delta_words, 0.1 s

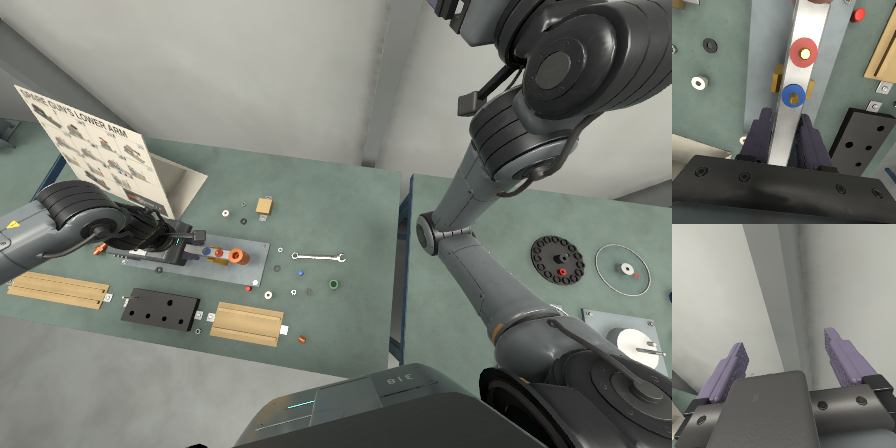R 154 153 369, -21 14 97, 98 0 21, 94. L -387 605 124, -1 100 0, -15 0 -99, 31. Base. Camera 722, 0 95 31, 100 0 0

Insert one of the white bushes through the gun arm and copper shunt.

R right 0 L up 24 away 8 ccw 2 B500500500
